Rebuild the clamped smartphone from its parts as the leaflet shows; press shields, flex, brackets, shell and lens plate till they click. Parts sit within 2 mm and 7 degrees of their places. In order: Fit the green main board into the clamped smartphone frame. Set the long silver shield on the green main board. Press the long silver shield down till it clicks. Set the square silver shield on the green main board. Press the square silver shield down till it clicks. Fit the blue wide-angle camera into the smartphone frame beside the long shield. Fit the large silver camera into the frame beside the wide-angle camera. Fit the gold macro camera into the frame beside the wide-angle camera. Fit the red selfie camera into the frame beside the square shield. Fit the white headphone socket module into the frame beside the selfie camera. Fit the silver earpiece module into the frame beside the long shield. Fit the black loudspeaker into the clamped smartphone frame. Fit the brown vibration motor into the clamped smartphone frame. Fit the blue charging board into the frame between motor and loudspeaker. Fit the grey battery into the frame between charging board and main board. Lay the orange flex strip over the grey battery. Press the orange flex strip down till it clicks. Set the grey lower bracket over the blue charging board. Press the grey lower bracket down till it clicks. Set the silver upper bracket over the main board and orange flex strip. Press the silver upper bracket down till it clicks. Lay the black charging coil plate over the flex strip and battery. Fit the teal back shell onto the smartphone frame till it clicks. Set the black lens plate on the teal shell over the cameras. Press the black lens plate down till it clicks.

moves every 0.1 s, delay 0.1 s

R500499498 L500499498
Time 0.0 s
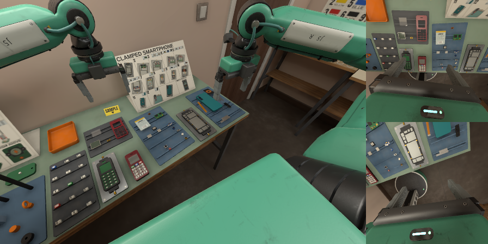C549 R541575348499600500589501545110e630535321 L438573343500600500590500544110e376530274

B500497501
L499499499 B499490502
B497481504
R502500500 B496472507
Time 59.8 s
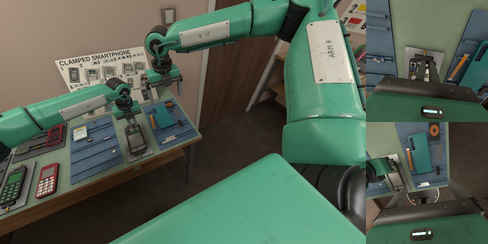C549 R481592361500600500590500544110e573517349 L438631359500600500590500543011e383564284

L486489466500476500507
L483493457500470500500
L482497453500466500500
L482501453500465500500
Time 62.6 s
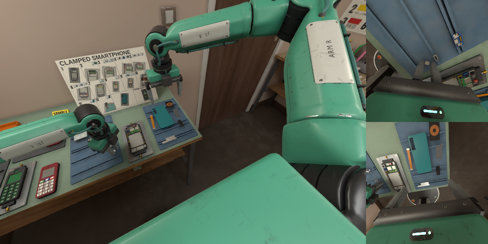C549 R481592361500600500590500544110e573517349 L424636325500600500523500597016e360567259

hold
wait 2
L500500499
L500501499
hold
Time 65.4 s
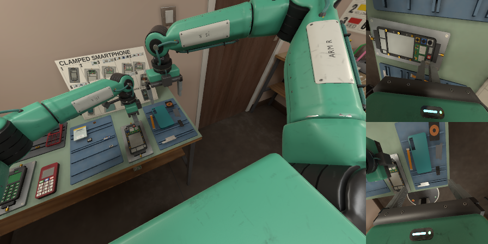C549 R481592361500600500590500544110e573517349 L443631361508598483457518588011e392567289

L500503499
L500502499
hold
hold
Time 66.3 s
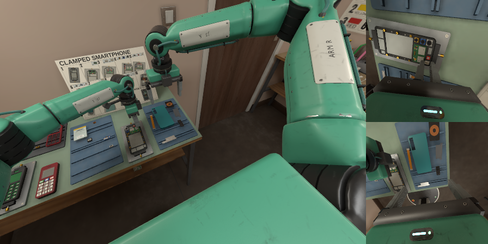C549 R481592361500600500590500544110e573517349 L443632361509598483457519588014e392568290

L495485492501500501500
L486485481503499502500
L476488470505498502500
L470492462506498502500
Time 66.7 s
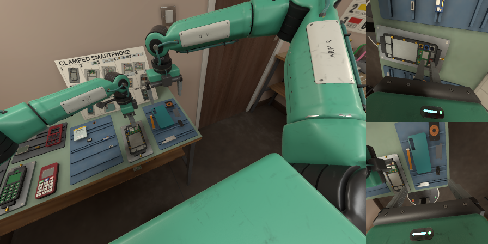C549 R481592361500600500590500544110e572517349 L437627353506599488455514588014e381564283

L469496459506498503500
L469500458506498503500
L471504461505498503500
L475508466505498503500
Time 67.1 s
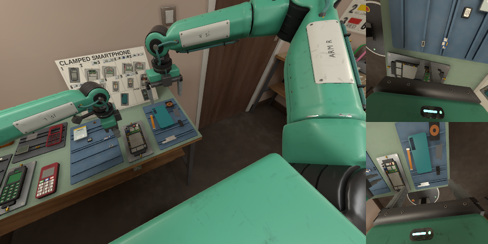C549 R481592361500600500590500544110e573517349 L425626338502600497453504588014e368562270

L483510477503499502500
L492511489
L499508497
hold
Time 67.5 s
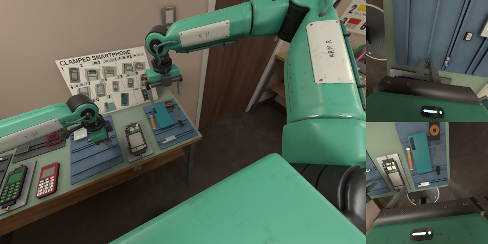C549 R481592361500600500590500544110e573517349 L419631330500600500451500587014e360564260

hold
L500499499
hold
L500501500
L500503500
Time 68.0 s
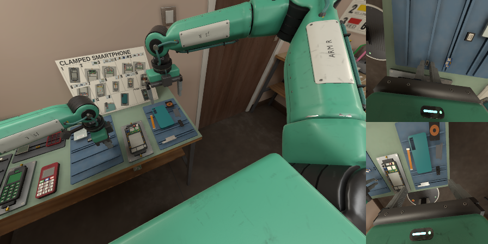C549 R481592361500600500590500544110e573517349 L419632330500600500451500587014e360564260

L500504499501499500500
L500504499
L500503499
hold
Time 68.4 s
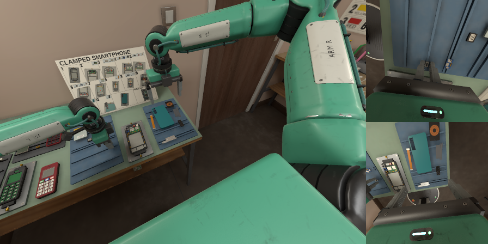C549 R481592361500600500590500544110e573517349 L419634330500600501451499587014e360565259

hold
L500499499500500500492
hold
hold
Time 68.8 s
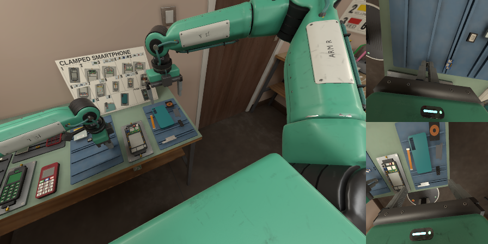C549 R481592361500600500590500544110e573517349 L419634330500600501451499587007e360565259

hold
L501500499500500500497
L501501499
L500502499
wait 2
L500493499
L502484502
L509481515497501499500
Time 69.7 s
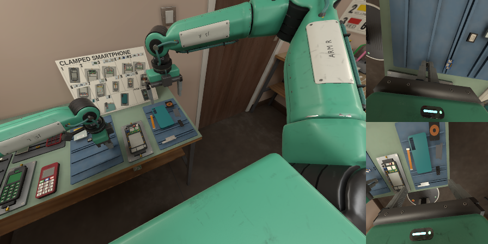C549 R481592361500600500590500544110e573517349 L419633330500600500451500587007e360565259

L518484529494502497500
L525490541492503496500
L528495545492503496500
L526501542493503496500
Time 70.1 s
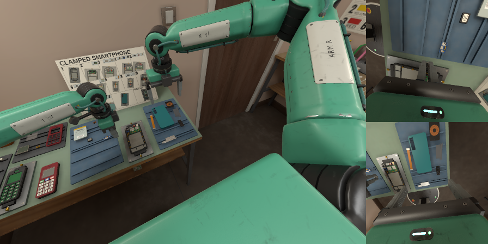C549 R481592361500600500590500544110e573517349 L425627342504600492453508588007e369563271

L522506535494503497500
L512508518
L503507505
L499504499
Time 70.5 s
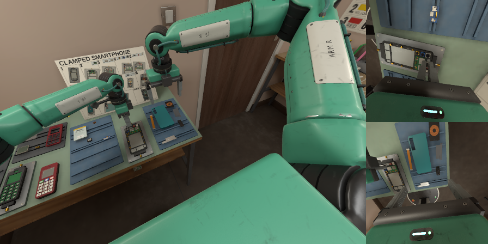C549 R481592361500600500590500544110e572517349 L434629357508598483457519588007e384566285

L499501498
hold
hold
L499502499500500499500
